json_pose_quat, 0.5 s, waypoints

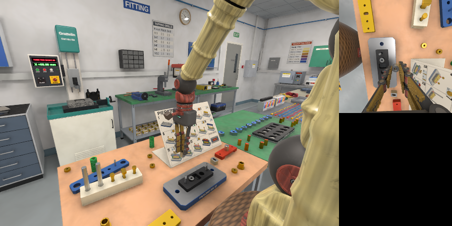R 435 0 156, 1 0 -100, 99 15 1, 21. Base. Camera -44 337 496, 83 -47 -29, -49 -87 1
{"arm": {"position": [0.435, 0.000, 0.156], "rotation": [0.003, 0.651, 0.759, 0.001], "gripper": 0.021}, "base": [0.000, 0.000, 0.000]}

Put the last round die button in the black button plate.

{"arm": {"position": [0.380, -0.065, 0.104], "rotation": [-0.002, 0.644, 0.765, 0.001], "gripper": 0.000}, "base": [0.001, 0.000, 0.000]}
